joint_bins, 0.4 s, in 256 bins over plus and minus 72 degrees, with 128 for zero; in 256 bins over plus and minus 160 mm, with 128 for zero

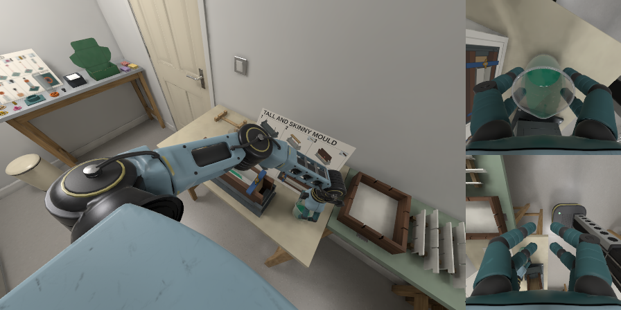R joints 74 91 -67 131 94 -95 -140, 347 -342 1176, 0 0 -100, -100 1 0, 20, tips 19 -18 131, 19 18 131, -19 18 131, -19 -18 131. L joints 76 -7 -118 52 -86 61 -95, 485 -41 921, 0 1 -100, -92 -40 -1, 56, tips 18 36 131, 19 -36 131, -19 -36 131, -19 36 131. Torso joints 877. Base. Head 39 51. Camera 113 45 1571, 49 40 -78, 63 -78 0

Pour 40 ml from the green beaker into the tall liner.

128 128 128 128 128 128 128 45 128 128 128 128 128 128 128 128 128 128 128 128 128 128 128 128 128 128 128 181 128 145 128 128 111 128 128 111 128 128 145 128 128 128 128 128 128 128
